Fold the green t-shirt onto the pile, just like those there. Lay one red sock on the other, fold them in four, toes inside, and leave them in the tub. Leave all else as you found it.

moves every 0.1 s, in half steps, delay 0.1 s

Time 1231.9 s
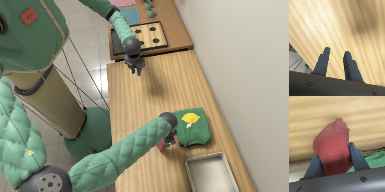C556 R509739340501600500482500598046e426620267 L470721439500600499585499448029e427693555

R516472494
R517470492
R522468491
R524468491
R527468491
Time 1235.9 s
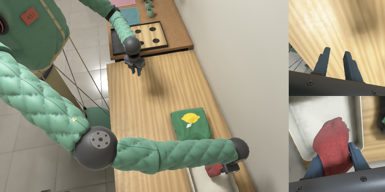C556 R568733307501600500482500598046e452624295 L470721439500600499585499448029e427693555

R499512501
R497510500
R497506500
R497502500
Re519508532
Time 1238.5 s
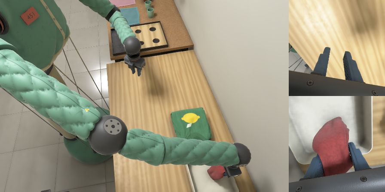C556 R573743305500600500482500598046e457632307 L470721439500600499585499448029e427693555

R480512496
R479512498
R477510496
R475508496
R472506496
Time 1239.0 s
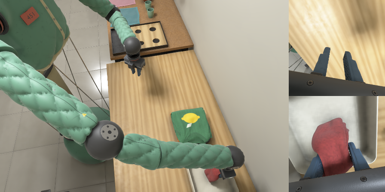C556 R568748304501600500482500598046e454634304 L470721439500600499585499448029e426693555

R473506498
R475508496
R477510499
R477510499
R479508498e508510514
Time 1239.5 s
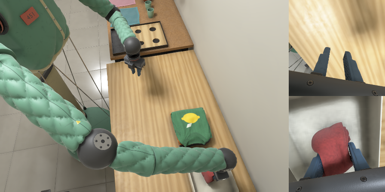C556 R562751303501600500482500598046e450634298 L470721439500600499585499448029e427693555

R480508496e506510516
R486504499
R486506499
R489502500
R492500500
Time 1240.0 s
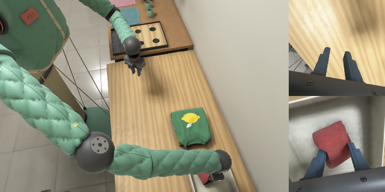C556 R558754303501600500482500598046e448634295 L470721439500600499585499448029e427693555

hold
hold
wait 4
R496494501
hold
hold
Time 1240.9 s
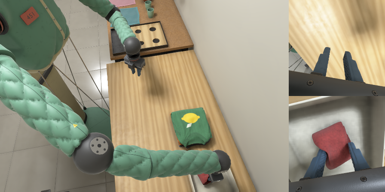C556 R558754303501600500482500598046e447634294 L470721439500600499585499448029e427693555

R499496501
R499496501500500500530
hold
hold
hold
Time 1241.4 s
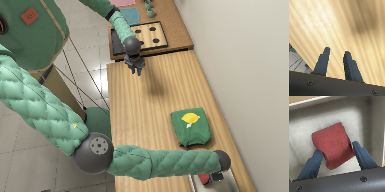C556 R558754303501600500482500598074e447635294 L470721439500600499585499448029e427693555

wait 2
R497494500
R497488500
R499482501
R499474501
R496466501
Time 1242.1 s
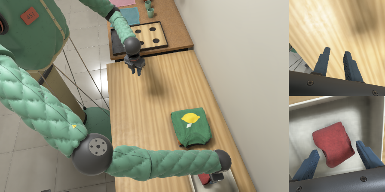C556 R558752303501600500482500598076e447634293 L470721439500600499585499448029e427693555

R496462501
R496462501
R496460501
R496460501
R493462501e510486502
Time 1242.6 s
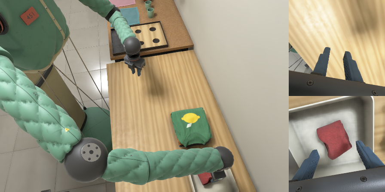C556 R557743303501600500482500598076e445628288 L470721439500600499585499448029e427693555

R491466502
R493470501
R494480503
R496488501
hold
